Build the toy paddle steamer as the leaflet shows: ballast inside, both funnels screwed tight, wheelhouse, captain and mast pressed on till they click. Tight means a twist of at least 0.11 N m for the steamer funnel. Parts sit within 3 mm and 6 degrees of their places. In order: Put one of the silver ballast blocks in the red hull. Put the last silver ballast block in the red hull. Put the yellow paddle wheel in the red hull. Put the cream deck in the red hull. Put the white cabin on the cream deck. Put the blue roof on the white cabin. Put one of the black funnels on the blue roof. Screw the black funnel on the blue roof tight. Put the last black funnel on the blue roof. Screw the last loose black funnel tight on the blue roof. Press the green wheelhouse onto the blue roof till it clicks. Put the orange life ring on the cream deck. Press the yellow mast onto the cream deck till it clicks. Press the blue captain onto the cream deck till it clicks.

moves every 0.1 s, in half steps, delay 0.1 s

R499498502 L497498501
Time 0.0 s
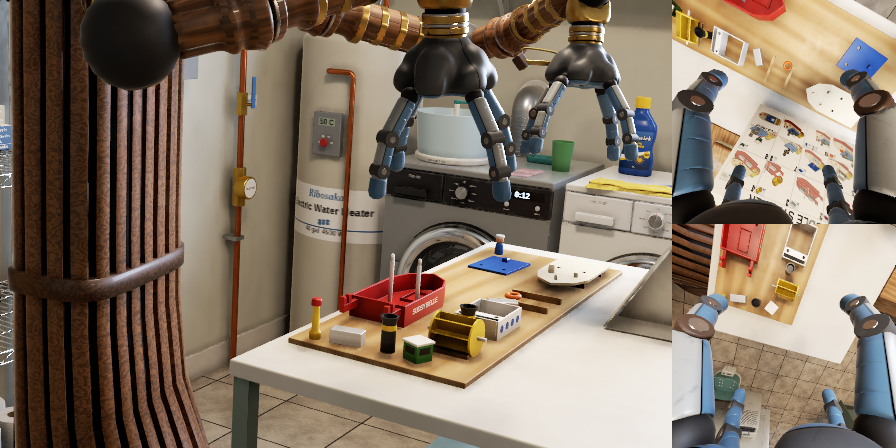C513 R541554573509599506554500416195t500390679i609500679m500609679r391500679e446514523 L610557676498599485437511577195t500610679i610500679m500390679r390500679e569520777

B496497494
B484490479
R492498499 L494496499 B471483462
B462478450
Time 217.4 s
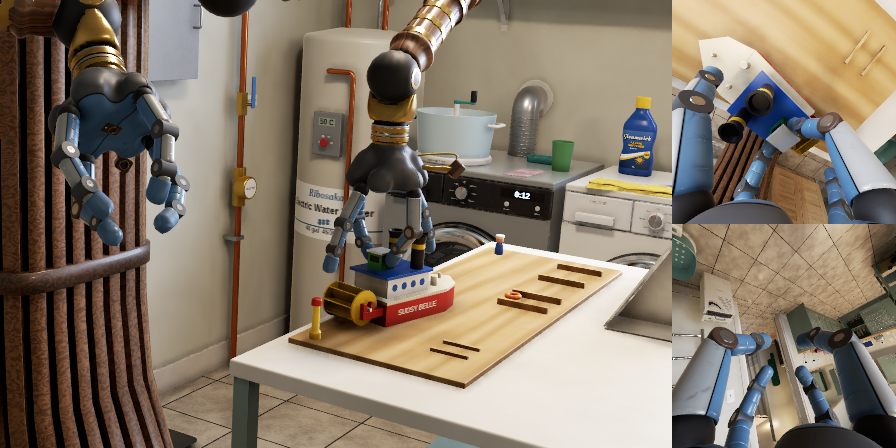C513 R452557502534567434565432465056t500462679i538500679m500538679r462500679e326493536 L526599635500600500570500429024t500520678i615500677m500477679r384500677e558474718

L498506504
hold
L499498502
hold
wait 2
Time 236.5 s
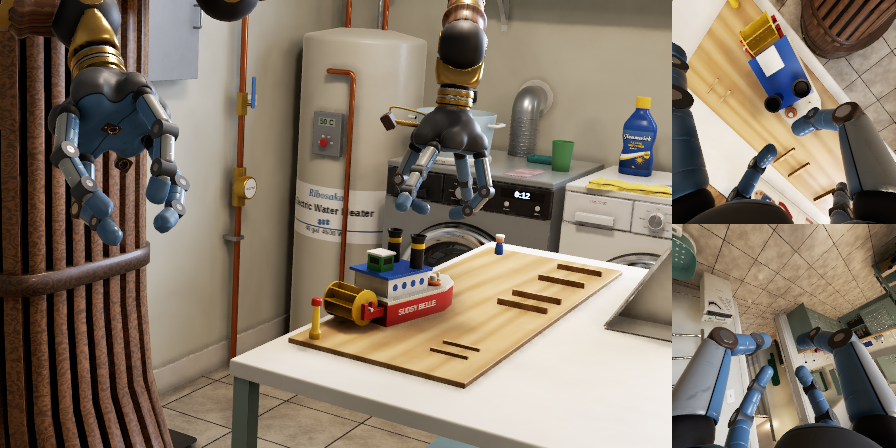C513 R452557502534567434565432465056t500462679i538500679m500538679r462500679e326494536 L549585649492599486413500550036t500527663i646500657m500472663r359500662e555465750

L449508453502522495500t500499500i500500501m500501500e508504429
L435508440503528493500t500498499i496500504m500504498r498500498e506502408
L423506428503532493500t500501500i499500500m500501500r496500497e503506392
L415504422505534494500t500498499i499500500m500503499r498500498e498510383
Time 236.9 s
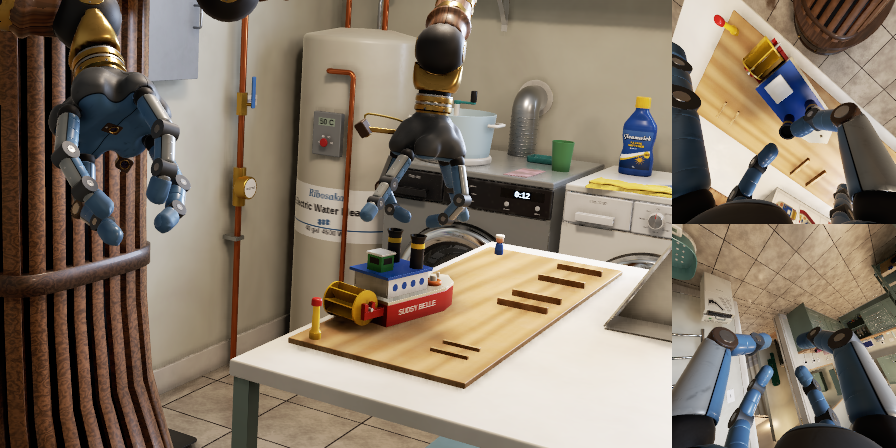C513 R452557502534567434565432465056t500462679i538500679m500538679r462500679e326494536 L538587638494599489423502564031t500526662i645500658m500475662r357500660e557466736

L415504422506536492500t500499501i503500497m500500501r496500496e492514378
L415508422505538494500t500499500m500501500e485522377
L415514422504536495500t500498499i502500498m500504498r501500500e478524378
L420524429504534495500t500499501i503500497m500499501r497500497e473530385
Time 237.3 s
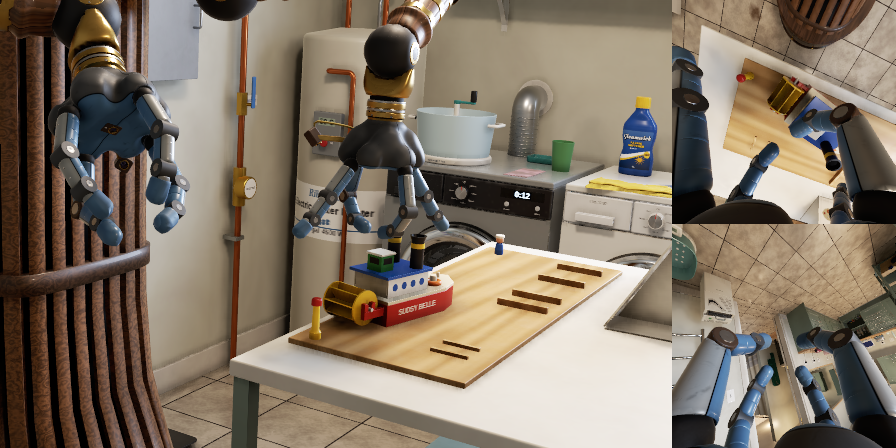C513 R452557502534567434565432465056t500462679i538500679m500538679r462500679e326494536 L522588623497600495441503580028t500524662i640500662m500477662r358500661e555468709

L428536437504530495500t500500501r497500497e470540392
L445546451503522497500i503500497r492500493e473542413
L464550468501516498500i503500497m500499501
L481548485499510497500i503500497r493500494
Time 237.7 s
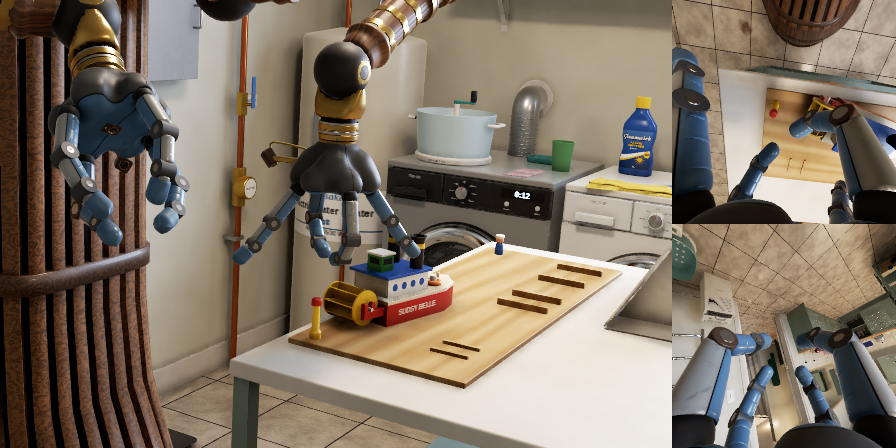C513 R452557502534567434565432465056t500462679i538500679m500538679r462500679e326494536 L504597606499600500463500593027t500524663i639500664m500476663r361500664e549475686

L491540496i505500496
L496526500
hold
L499500502i505500496
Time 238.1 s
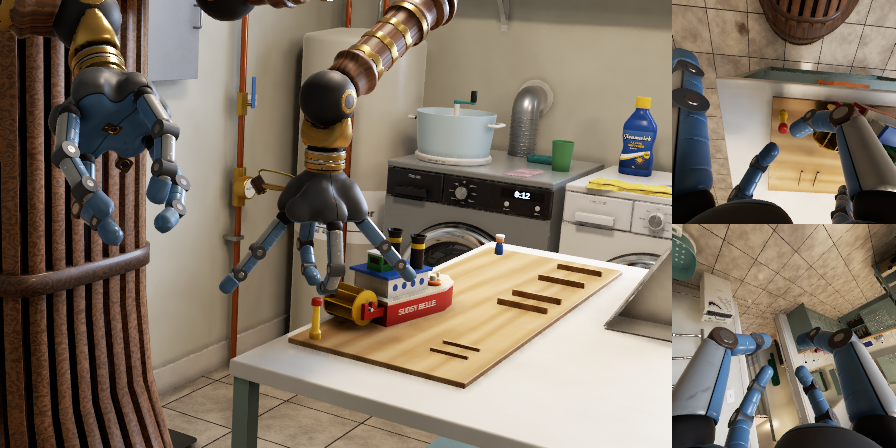C513 R452557503534567434565432465056t500462679i538500679m500538679r462500679e326494536 L501606603500600500468500595028t500524663i640500663m500476663r355500658e547482681

Li504500496
hold
Li504500496
Li503500497
hold
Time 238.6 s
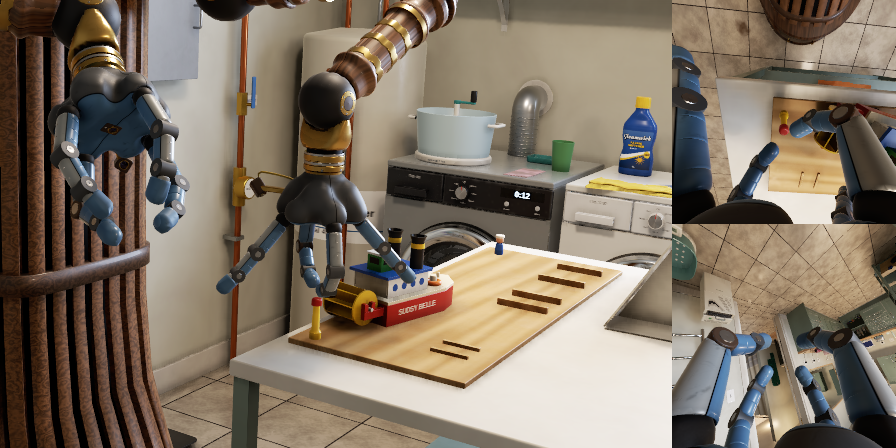C513 R452557502534567434565432465056t500462679i538500679m500538679r462500679e326494536 L501606603500600500468500595028t500524663i642500661m500476663r354500658e547483681

hold
L498514504i503500497
L498530504501502503500e498522490
L498536504i503500497
L499534502i503500497
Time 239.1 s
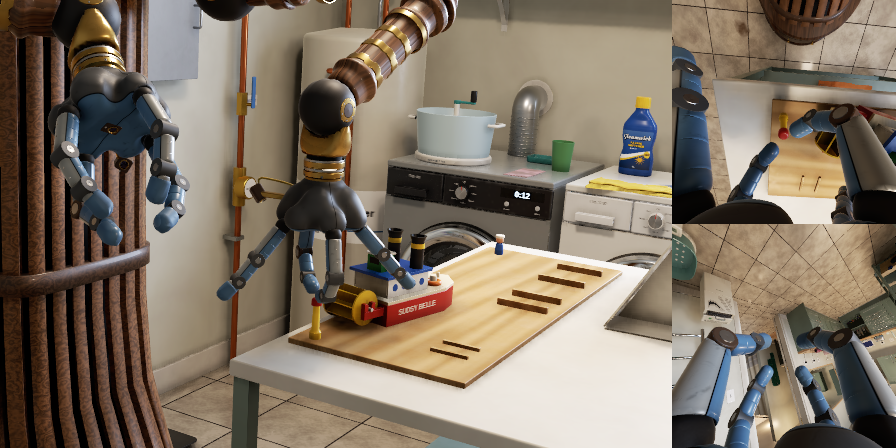C513 R452557502534567434565432465056t500462679i538500679m500538679r462500679e326494536 L501610603500600500468500595028t500524663i640500663m500476663r354500658e547485680

L498528504i503500497
L498518504i507500494
L499508502
Li507500494
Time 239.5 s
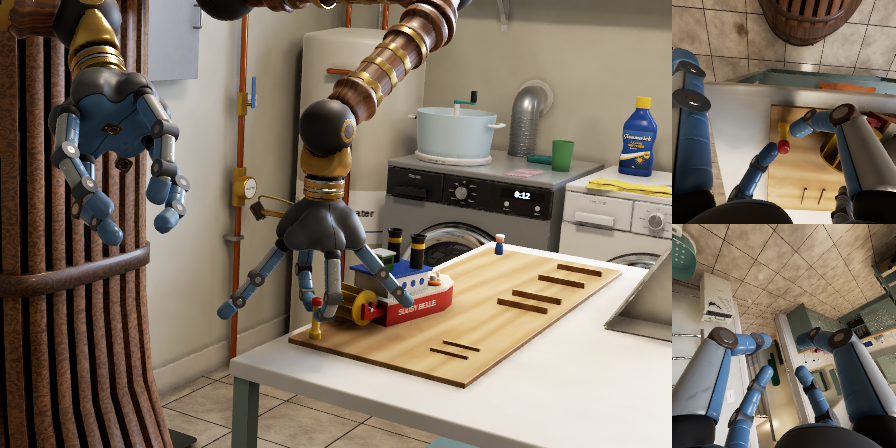C513 R452557502534567434565432465056t500462679i538500679m500538679r462500679e326494536 L501616603499600501468499595028t500524663i639500664m500476663r354500658e547490679

hold
hold
Lt500495500m500505500
hold
Lt500495500m500505500
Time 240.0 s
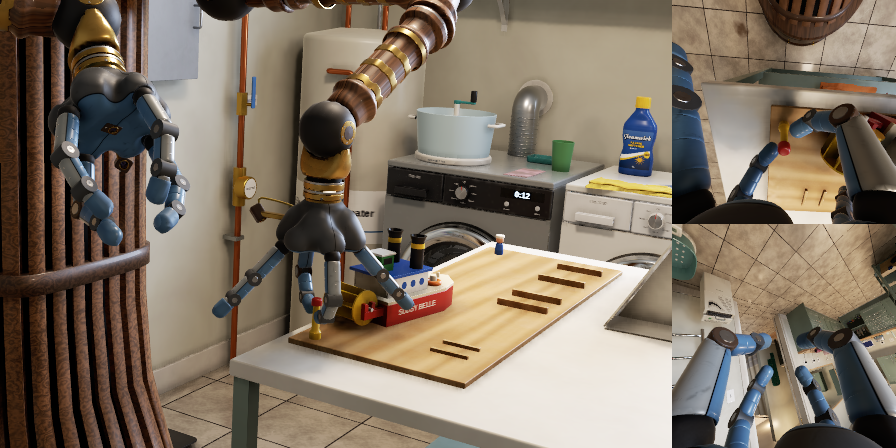C513 R452557502534567434565432465056t500462679i538500679m500538679r462500679e326494536 L501616603499600500468499595026t500523663i646500658m500477663r354500658e547490679

Lt500495500m500506500
Lt500495500m500505500
Lt500495500m500506500
Lt500495500m500506499
